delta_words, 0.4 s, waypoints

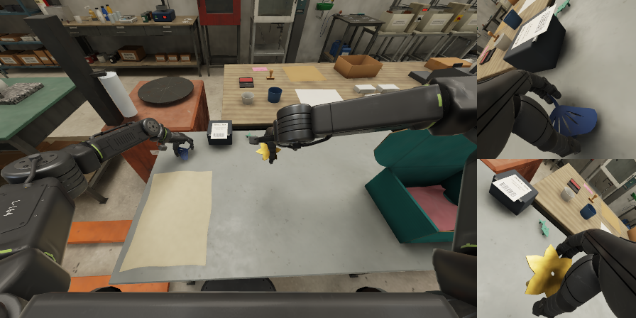R 99 375 347, 0 100 -1, 0 1 100, 59, tips 11 0 104, 20 73 105, 5 70 105, -8 36 47, -18 35 43. L -253 548 509, 0 100 0, -74 0 -67, 60, tips 13 -2 105, 20 -74 106, 5 -76 105, -9 -35 47, -18 -34 43. Base. Head 0 50. Camera 577, 0 77 64, 100 0 0

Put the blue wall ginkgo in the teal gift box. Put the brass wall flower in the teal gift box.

R right 0 close 14t501508501i500495500m500500500r500500500l500500500 L right 10 up 23 near 26 tipaway 0 close 15t501492500i498505500m501502500r500500500l500500500 B500500500 E501500
